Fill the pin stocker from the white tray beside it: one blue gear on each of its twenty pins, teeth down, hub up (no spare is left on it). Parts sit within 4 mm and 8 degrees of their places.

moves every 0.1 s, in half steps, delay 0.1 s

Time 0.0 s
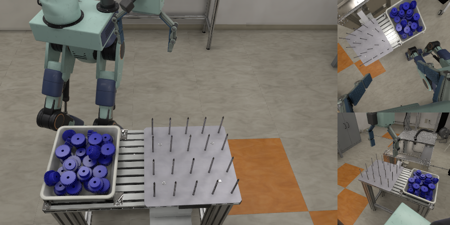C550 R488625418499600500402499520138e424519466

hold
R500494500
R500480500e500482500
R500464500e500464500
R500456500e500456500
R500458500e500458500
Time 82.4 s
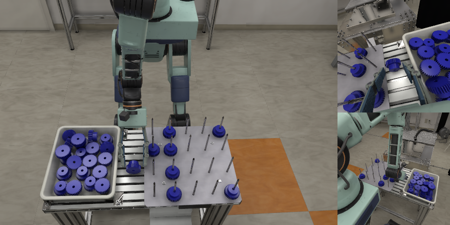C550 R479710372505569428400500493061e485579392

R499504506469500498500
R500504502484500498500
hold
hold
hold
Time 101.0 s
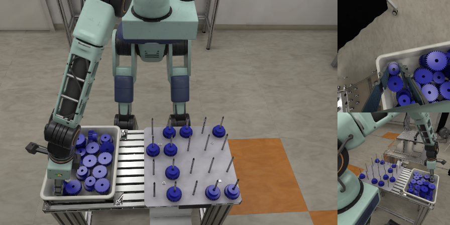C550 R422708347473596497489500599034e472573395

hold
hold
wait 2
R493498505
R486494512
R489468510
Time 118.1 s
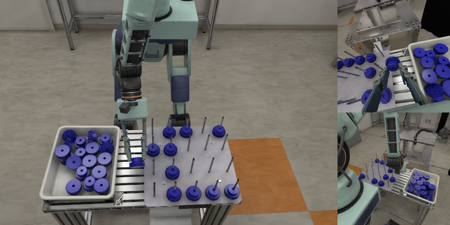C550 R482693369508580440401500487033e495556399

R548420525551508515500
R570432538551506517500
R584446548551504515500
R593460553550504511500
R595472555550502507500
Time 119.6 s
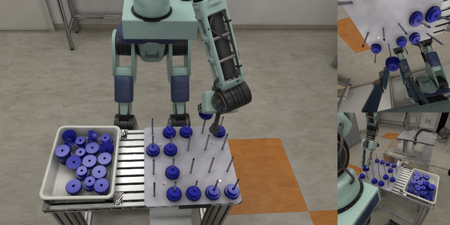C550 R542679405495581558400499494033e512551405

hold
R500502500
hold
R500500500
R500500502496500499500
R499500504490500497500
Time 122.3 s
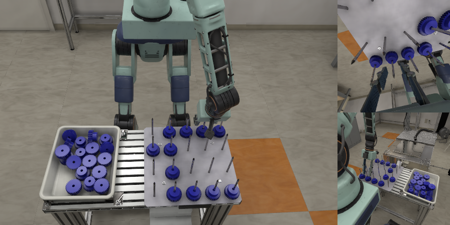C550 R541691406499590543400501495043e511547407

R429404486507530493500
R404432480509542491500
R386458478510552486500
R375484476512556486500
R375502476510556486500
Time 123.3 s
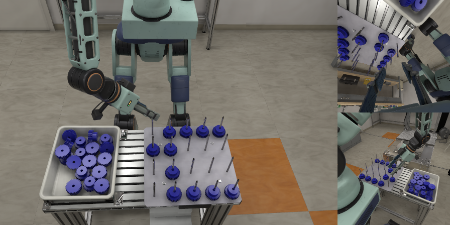C550 R483674395556578530438515577056e450544418

R380522479508554487500
R382524479508556487500
R380528481508556489500
R380532481508556489500
R382534481506556487500
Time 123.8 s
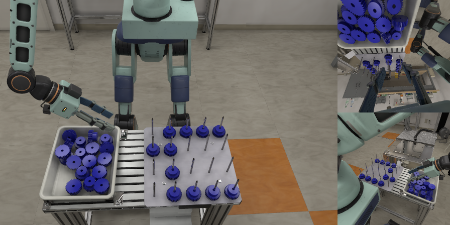C550 R450681390573568501487512598056e427561426

R382536481506558487500
R382536481508558487500
R386536480508556489500
R392536480506554489500
R424536477505544491500
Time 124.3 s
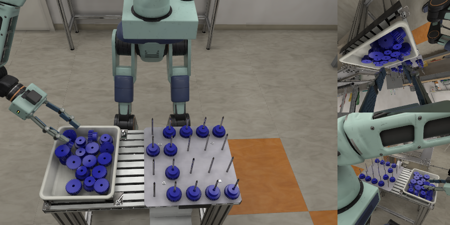C550 R418691385573560466540503592056e412581438

R462536475503530493500
R489524481502516498500
R501510490
R503502495
R504502497
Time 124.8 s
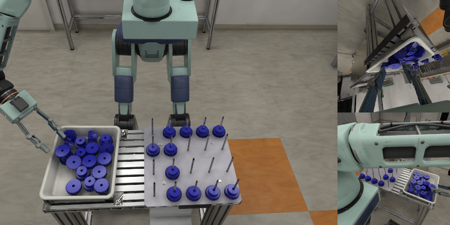C550 R411697380568558455556499583056e411587439

hold
hold
R511508492
R522518485
R526520482
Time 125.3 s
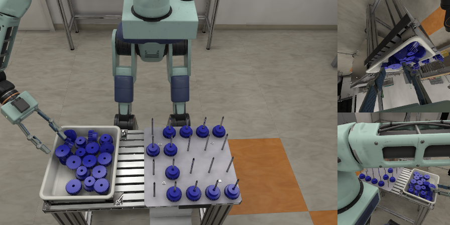C550 R413699379568558454557499582056e411588438

R520516487
R511510492
hold
R500500500
R500500502500500500483
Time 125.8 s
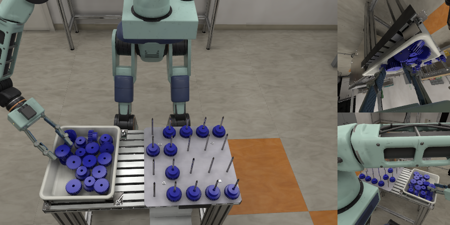C550 R416702377568558455556499583056e412589437

hold
R500500500
hold
hold
hold
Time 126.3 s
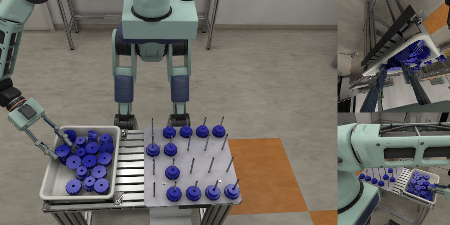C550 R417702377568558455556499583049e412589437

hold
hold
R500474500504496512500
R502446498508492525500
R510424499511486537500
R522418499517480544500
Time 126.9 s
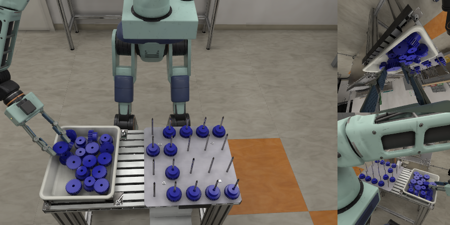C550 R417692377559570461552504585048e417571433

R534426499521476547500
R548446499525474547500
R563472501527476545500
R577490503525476547500
R592510507521478547500
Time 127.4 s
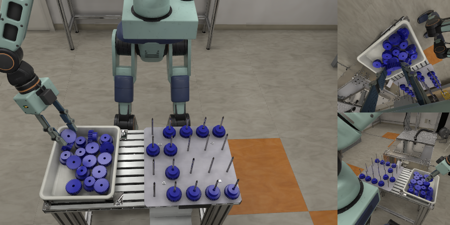C550 R432680377527596489529503596048e450541421

R600526509519482548500e650474448
R603538511515484546500e658492448
R596540510510486543500e659510456
R593540511506486542500e667526465
R589538511504484540500e683540477
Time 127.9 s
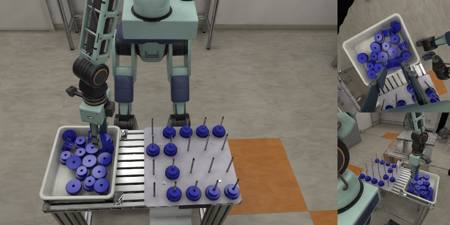C550 R455688380490599501515501599048e482538411

R587536512502484538500e697556493
R585538512502484538500e700572515
R587538512504484540500e698590540
R582540510504484538500e678598557
R564546509502488530500e633596551
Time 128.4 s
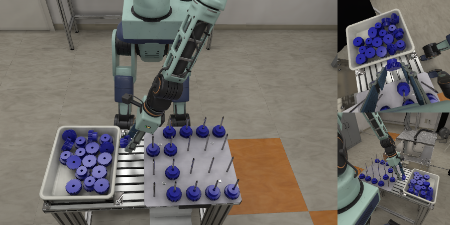C550 R480699383452588498497501600048e543560416

R541548506501492518500
R521534503501496508500
R508516501
hold
R500502500
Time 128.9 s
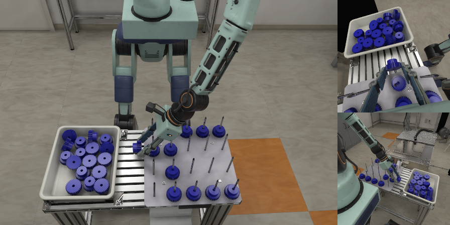C550 R486706384444583497494500600048e554572421

hold
hold
R498512500
R496522501500500498500
R498518500
R500508500500500498512
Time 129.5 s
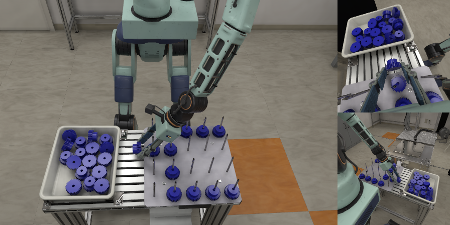C550 R485709384445583497494499600048e553574419

hold
hold
hold
hold
hold
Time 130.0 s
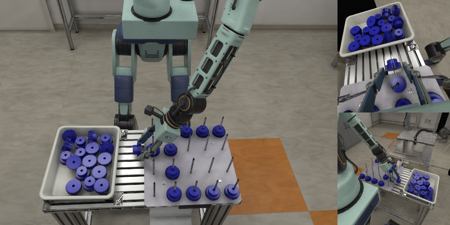C550 R485710384445584497494500600061e553574419

R496500501502502488500
R492498499502502473500
R488496498502500461500
R488496500502500457500
R486496500502500455500
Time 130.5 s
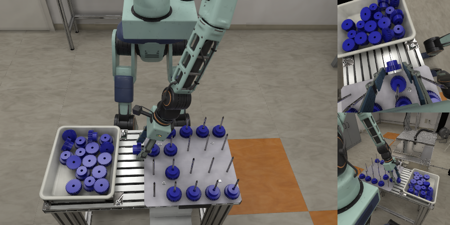C550 R483709384468595499494499600061e528560406

R486498500503500455500e298450461
R486498498504500457500
R488498498502500457500
R487498496502500457500e299500520
R485498496501500453500e311522532
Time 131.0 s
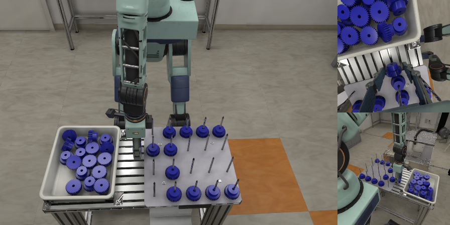C550 R480709384507600502494499600061e475553402

R488502498503500449500e311540548
R486502498502500443500e311566562
R482502499503500441500
R483504496501500441500
R486504498500500447500
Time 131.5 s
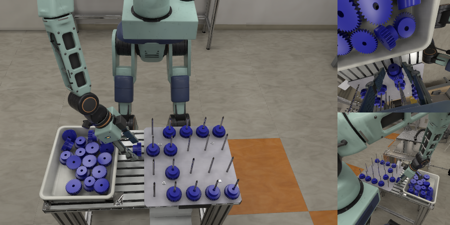C550 R476710383554584505493499600061e432571416

R490504499500500460500
R494504501500502474500
R498502500500502488500
hold
hold
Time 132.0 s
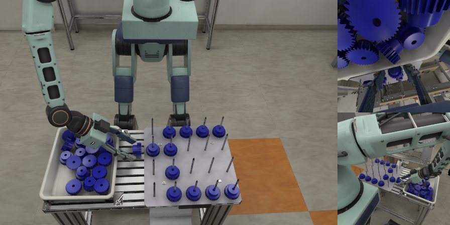C550 R475710383571571504494500600061e423583422

hold
R500500500500500500463
hold
hold
hold
hold
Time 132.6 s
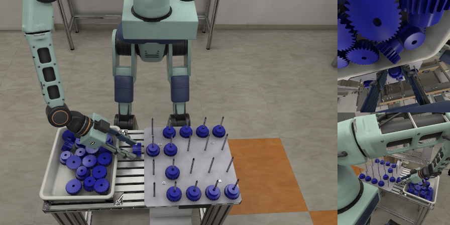C550 R475710383571570504494500600034e423583422

hold
hold
hold
hold
hold
R500474502493492507500
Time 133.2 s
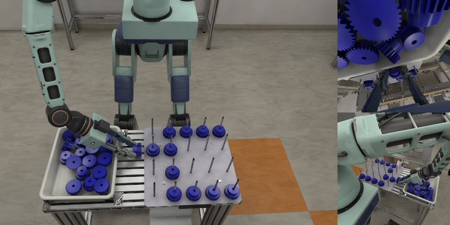C550 R475710383571570504494500600033e423583422

R502444502484484514500
R502414500475476524500
R506398501472470526500
R512396502470468529500
R525402502468468529500
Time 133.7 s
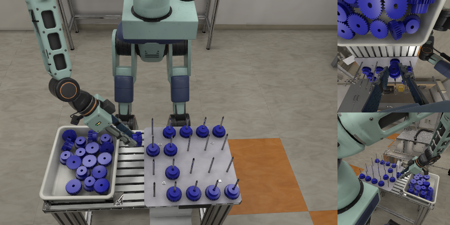C550 R476687383553585500469520593033e432552427

R539416504468468529500
R555432506468468527500
R578446507468466529500
R590462509468468529500
R590476509471472524500
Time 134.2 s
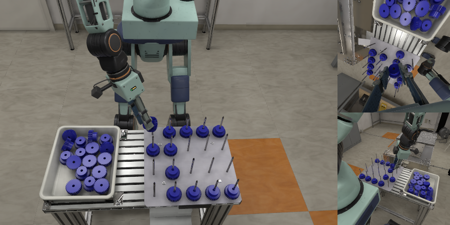C550 R494670385529594483436533569033e456526434

R584484508475474522500
R580490506477476520500
R580496506477478520500
R578498507477478520500e620488494
R582500506475478522500e615498497
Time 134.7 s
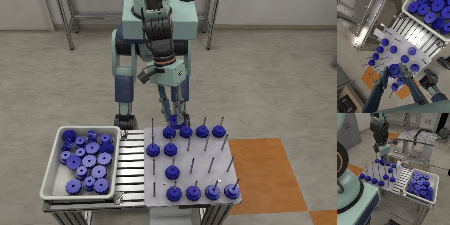C550 R516667387517593466416531544033e488519432

R588504509473476524500e614510493
R595510510472472526500e622520494
R603516511470470529500e635536494
R609520510468468529500e639550500
R607524513468468529500e636564506
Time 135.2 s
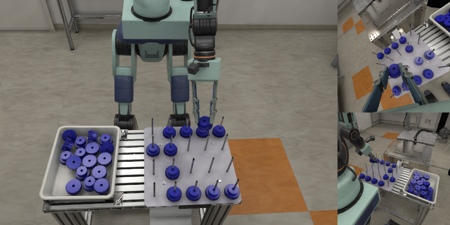C550 R542671389506582444402516513033e522526432

R601528511470470527500e627570512
R576536511477478520500e600572506
R548538507486486512500
R523528503493492505500
R506514501
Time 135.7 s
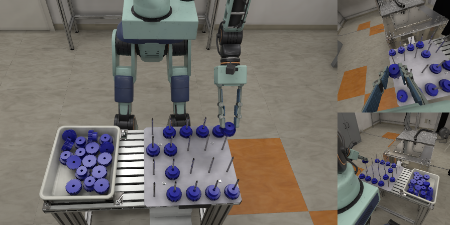C550 R559679391504571430400499493033e546542433

hold
hold
hold
R500518500502500498500
R500538500
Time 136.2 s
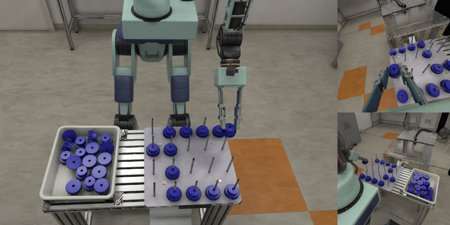C550 R559681391505571430400500493033e547544432

R500558498500500498500
R500574500
R500586500
R502588500
R500568500
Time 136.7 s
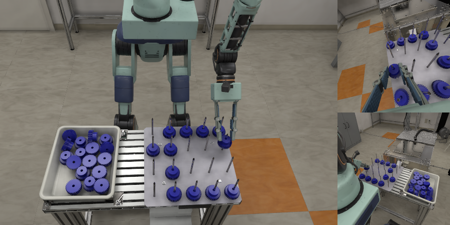C550 R559702391505571430400501493033e555565425

R500544500500500500510
R500522500
hold
hold
hold
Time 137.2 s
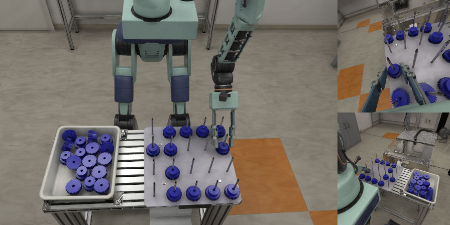C550 R559708391505571430400501493043e557572424

hold
R500472500
R498440500500500500496
R494410499502500500500
R486394498504500501500
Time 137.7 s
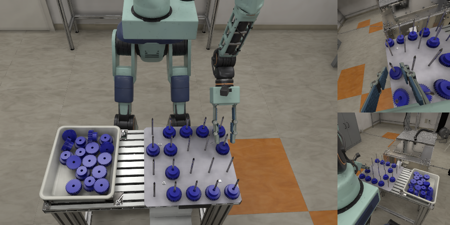C550 R559696391506571430400501493039e553559426

R463392495509502505500
R440400493515502506500
R415428488520500509500
R395452485522498511500
R385474485526498510500
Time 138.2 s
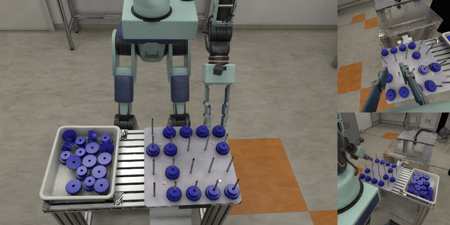C550 R540673389501581441400496493039e529529433

R381490485526500512500
R381502485524500513500
R383506485524498511500
R379508486524496509500
R381510487521496507500
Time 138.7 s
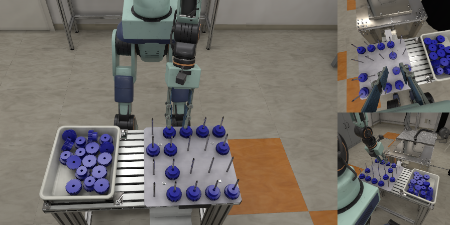C550 R507673385494592462401489488039e509522431

R381514487519496507500
R381516487519494505500
R383518487516494502500
R381520485514494500500
R383522487514492498500
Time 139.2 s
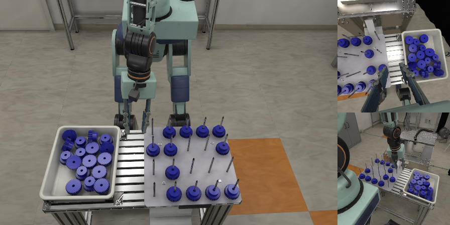C550 R475677381493597478403489480039e487525423

R383524487514492498500
R383526487512492496500
R381530487512492496500e409542487
R383530489512494496500e423546485
R387532486512494496500e429552484
